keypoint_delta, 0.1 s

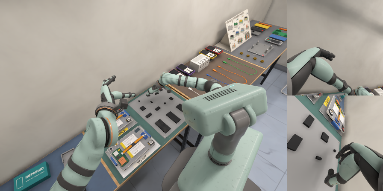R 3 883 817, -5 96 26, -97 2 -25, 22, tips 13 15 90, 14 63 91, 6 37 62. L -101 378 399, 54 37 75, 73 24 -64, 81, tips 13 10 103, 18 -89 104, 3 -89 105. Base. Camera 942, -5 73 68, 100 7 0

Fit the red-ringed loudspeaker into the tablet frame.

R537506533484493526480493512t500500501i500499500m500500499 L500500500 B500500500
